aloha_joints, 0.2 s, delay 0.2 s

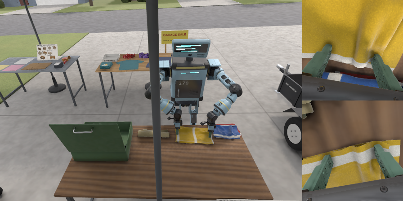R joints 90 25 -121 95 -102 56 -10, 401 -128 15, -1 1 -100, -100 8 1, 72. L joints 91 26 -122 87 -95 56 -32, 444 168 15, -1 1 -100, -99 11 2, 70. Torso joints 515. Base. Camera 1723 -274 1265, -83 -6 -56, -4 100 -5
[1.589, 0.460, -2.131, 1.521, -1.662, 0.974, -0.562, 0.64, 1.572, 0.434, -2.118, 1.664, -1.775, 0.980, -0.167, 0.66, 0.515, 0.000, 0.000, 0.000]

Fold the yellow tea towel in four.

[1.585, 0.459, -2.133, 1.517, -1.658, 0.976, -0.566, 0.63, 1.568, 0.433, -2.120, 1.661, -1.771, 0.980, -0.170, 0.66, 0.514, 0.000, 0.000, 0.000]
